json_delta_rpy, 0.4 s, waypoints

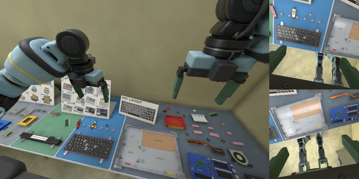R 418 -119 431, 0 0 -100, 0 -100 0, 110. L 433 250 351, 0 1 -100, 0 -100 -1, 110. Base. Head 12 36. Camera 182 17 606, 79 17 -59, 21 -98 0

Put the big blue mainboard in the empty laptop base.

{"right": {"position": {"x": -2.0, "y": 0.8, "z": 1.1}, "rotation": {"roll": 0.0, "pitch": -0.2, "yaw": 0.0}}, "left": {"position": {"x": -1.8, "y": 0.7, "z": 0.8}, "rotation": {"roll": 0.0, "pitch": -0.1, "yaw": 0.0}}, "base": {"forward": 50.2, "left": -25.4, "turn_left": 3.2}}
